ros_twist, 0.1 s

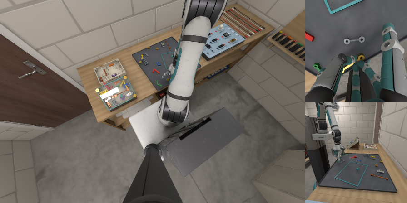R 367 -280 46, 0 0 -100, -100 -1 0, 4, tips 0 -9 145, 96 -31 142, 5 8 146, -7 9 146, -93 -30 143. Base. Camera -10 156 825, 31 -18 -93, -51 -86 0

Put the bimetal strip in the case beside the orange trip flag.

twist: {linear: {x: 0.124, y: 0.117, z: 0.071}, angular: {x: -0.01, y: -0.01, z: 0.36}}
gripper: {position: 0.000}
thumb: {thumb_x: 0.000, thumb_y: 0.000, thumb_z: 0.000}
index: {index_x: 0.000, index_y: 0.000, index_z: 0.000}
middle: {middle_x: 0.000, middle_y: 0.000, middle_z: 0.000}
ring: {ring_x: 0.000, ring_y: 0.000, ring_z: 0.000}
little: {little_x: 0.012, little_y: 0.007, little_z: 0.010}
cmd_vel: {linear: {x: 0.000, y: 0.000}, angular: {z: 0.00}}
